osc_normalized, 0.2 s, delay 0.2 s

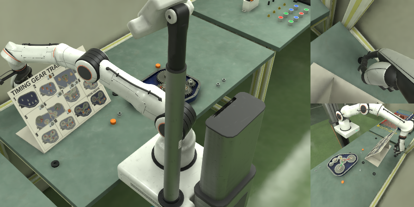R 783 141 66, -45 -21 -87, 89 -2 -45, 0, tips 46 111 134, 41 154 173, 8 57 91, -14 54 83, -31 53 77. Base. Camera -576 793 1322, 50 -54 -67, -73 -68 0

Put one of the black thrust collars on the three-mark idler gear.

[0.022, -0.113, -0.002, -0.003, 0.017, -0.009, 1.00, 0.000, 0.000, 0.000, 0.000, 0.000, 0.000, 0.000, 0.000, 0.000, 0.000, 0.000, 0.000, 0.000, 0.000, 0.000, 0.000, 0.000, 0.000]
